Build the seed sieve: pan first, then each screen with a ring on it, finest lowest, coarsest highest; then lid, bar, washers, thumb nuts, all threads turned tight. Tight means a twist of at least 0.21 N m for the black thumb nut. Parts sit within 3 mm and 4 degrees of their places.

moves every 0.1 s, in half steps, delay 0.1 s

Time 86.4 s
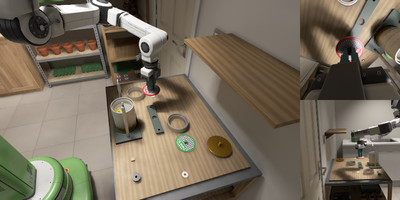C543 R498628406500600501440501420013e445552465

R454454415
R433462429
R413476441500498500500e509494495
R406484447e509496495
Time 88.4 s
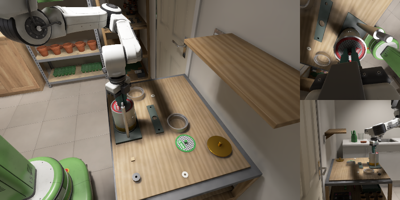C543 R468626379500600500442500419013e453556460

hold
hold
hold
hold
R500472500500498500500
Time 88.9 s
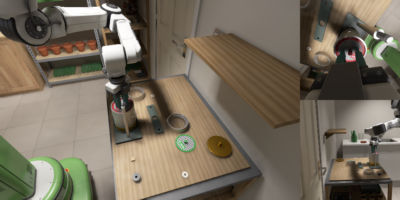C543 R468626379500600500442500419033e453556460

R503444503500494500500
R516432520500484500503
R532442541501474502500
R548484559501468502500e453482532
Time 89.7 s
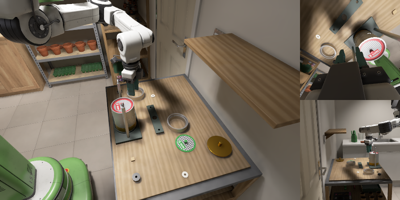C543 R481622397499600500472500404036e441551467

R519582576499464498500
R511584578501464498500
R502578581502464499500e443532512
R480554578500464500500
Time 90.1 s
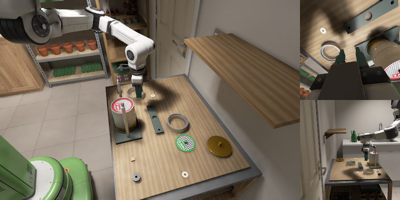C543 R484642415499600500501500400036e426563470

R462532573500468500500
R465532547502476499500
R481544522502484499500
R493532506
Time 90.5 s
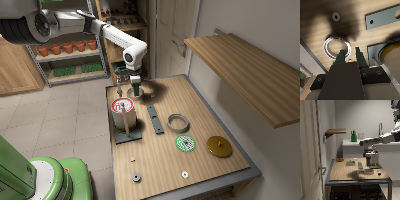C543 R478650426500600500519500402036e415567472

R497512503
R499500498
hold
hold
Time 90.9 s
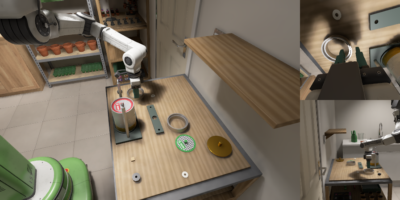C543 R478652426500600500520500402036e414568472

hold
R500512500
R501528502
R500534500
R500530500
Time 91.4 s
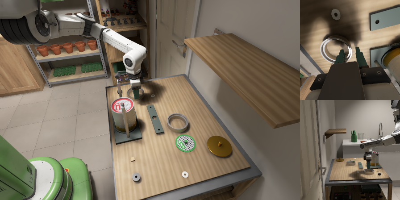C543 R478655426500600500520500402036e414569471

R500522500e503508497
R500514500e504502499
R500506500
hold
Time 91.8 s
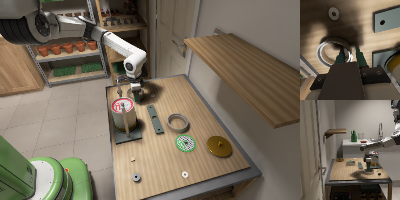C543 R478660426500600500520500402036e415572470

hold
R500500500500500500465
hold
hold
hold
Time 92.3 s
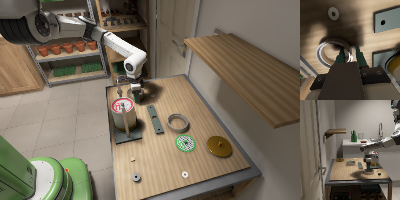C543 R478660426500600500520500402032e415572470

hold
hold
hold
hold
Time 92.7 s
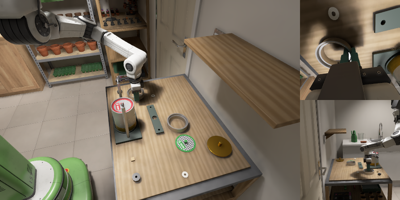C543 R478660426500600500520500402012e415572470

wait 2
R499472498
R501442498500498500500
R504416493500492500500
R510404485500484500500e511454511
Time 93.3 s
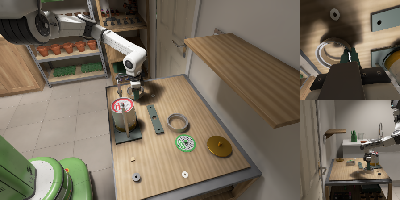C543 R478655426500600500521500402012e414569471

R524402466500476500500e535460505
R536408449500472500500e557470497
R546422433500472500500e581482484
R551434424500470500500e591488477
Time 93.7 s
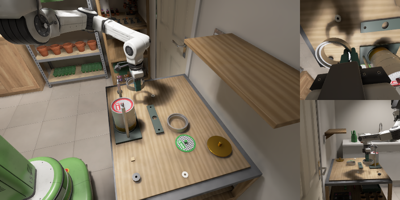C543 R483635419500600500536500407012e421561472

R554444417500470500500e597492469
R553450413500470500500e600490462
R540454406500470500500
R521458403500470500500
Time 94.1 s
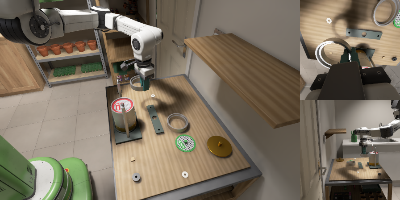C543 R494623403500600500555500417012e441559466

R486468404500470500500
R453478411500470500500e549504466
R428488427500472500500e531506477
R420498443500476500500
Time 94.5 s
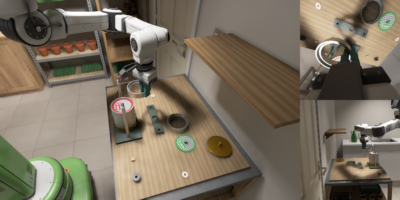C543 R490615381500600500574500433012e457560456

R433510460500482500500
R451518472501486502500
R473514485
hold
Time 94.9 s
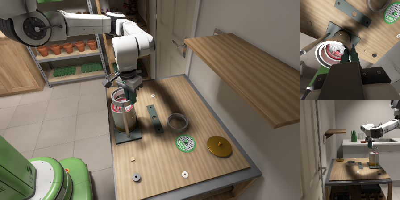C543 R478618373500600500582500442012e459564453

hold
hold
R500512500
R498522501
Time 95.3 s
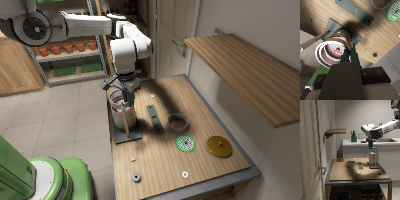C543 R477619373500600500582500442012e459565453

R498524501
R498520501
R500516500
R500510500500500500519
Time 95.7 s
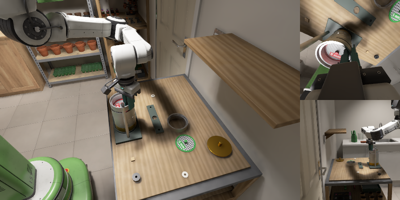C543 R477623373500600500582500442012e458567453

R500504500
hold
hold
hold
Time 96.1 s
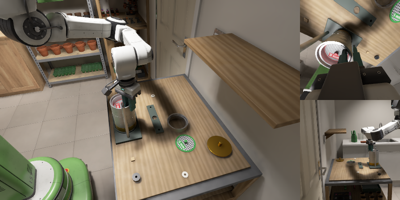C543 R477624373500600500582500442026e457568453

hold
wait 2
R500476500500500500508
R504454499e513470501
R528454490
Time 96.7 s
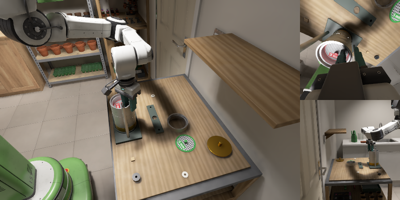C543 R477623373500600500582500442031e458567453

R555470481
R574502475500502500500
R582532473
R586550472500502500500
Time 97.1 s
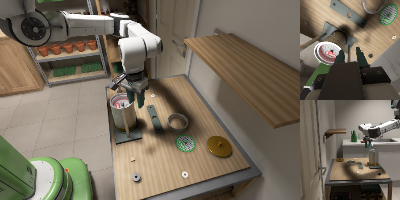C543 R489618369500600500581500442039e466564446

R586554472499502498500e534516457
R584556473499504498500e531518456
R584556473e532518452
R584558473e531520448
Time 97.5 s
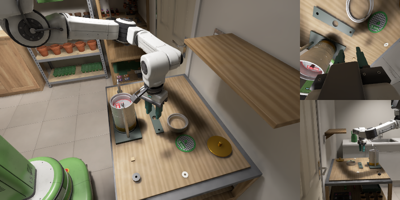C543 R505628364499600500580500440039e472567439

R584558473499502498500e530520444
R584556473e529520440
R582556473499502498500e530518436
R576554475
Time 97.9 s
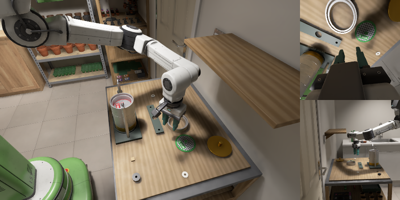C543 R522640358499600500580500439039e478571427

R569550479499502498500
R553548483499502498500
R534544488
R517526495
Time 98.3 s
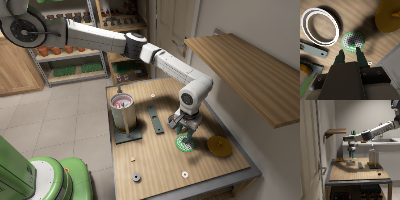C543 R536650353499600500579500438039e483575414

hold
R500500500
hold
R500502500
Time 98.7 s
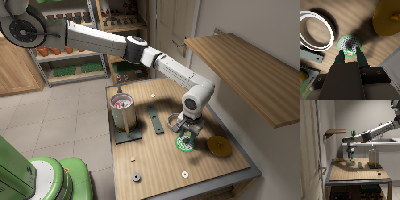C543 R539654353500600500579500438039e483576412

R499512498
R499522498
R498526499
R500524500
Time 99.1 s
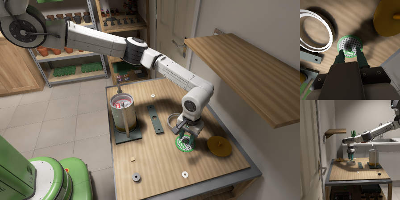C543 R539656353500600500579500438039e483578411

R500520500
R500512500
R500504500
hold
